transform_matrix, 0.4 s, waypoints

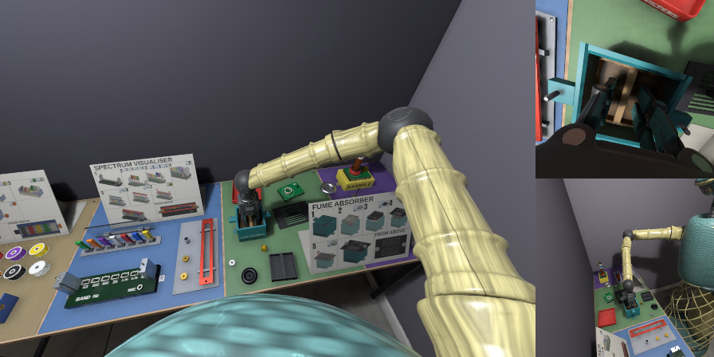R 622 133 84, 0 0 -100, 28 -96 0, 36. Base. Head 6 46. Camera 131 7 850, 69 7 -72, 10 -99 0
matrix: 0.961 0.277 -0.004 0.622 0.277 -0.961 -0.001 0.133 -0.004 0.000 -1.000 0.084; gripper: 0.036
base: 0.000 0.000 0.000
head: 0.101 0.800

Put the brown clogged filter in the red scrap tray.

matrix: 0.961 0.278 -0.002 0.621 0.278 -0.961 -0.001 0.132 -0.002 0.000 -1.000 0.081; gripper: 0.000
head: 0.103 0.801
